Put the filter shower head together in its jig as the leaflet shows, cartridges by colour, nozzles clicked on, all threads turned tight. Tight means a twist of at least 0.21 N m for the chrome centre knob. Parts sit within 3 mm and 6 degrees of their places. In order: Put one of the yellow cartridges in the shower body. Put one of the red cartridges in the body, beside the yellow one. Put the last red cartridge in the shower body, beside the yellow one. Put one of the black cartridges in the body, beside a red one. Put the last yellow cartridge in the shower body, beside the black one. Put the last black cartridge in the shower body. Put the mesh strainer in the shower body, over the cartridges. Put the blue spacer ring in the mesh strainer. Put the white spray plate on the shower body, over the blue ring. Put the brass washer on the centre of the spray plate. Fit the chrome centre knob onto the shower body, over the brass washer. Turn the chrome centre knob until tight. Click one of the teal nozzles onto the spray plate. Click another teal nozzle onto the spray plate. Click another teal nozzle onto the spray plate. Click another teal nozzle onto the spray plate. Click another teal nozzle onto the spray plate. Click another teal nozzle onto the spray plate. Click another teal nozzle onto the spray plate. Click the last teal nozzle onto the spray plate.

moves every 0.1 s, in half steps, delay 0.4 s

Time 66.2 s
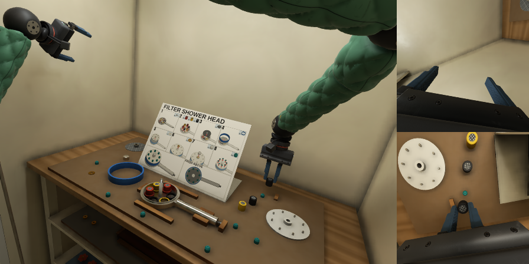C519 R583599426495599490412501548025e575468326 L388503477529522593443582499110e333594363

R384482431498498501500e491490456
R374490448498494501500e498496484
R368500463498490501500e501500512
R364510481498488501500e508506547
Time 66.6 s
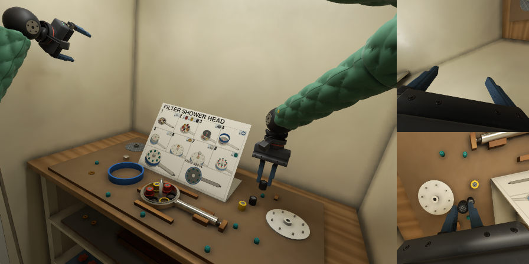C519 R565590405495599490412500547025e573465304 L388503477529522593443582499110e333594363

R365518495497488502500e512514574
R368522508497488502500e512520597
R368526516498488501500e509526617
R366530520498488501500
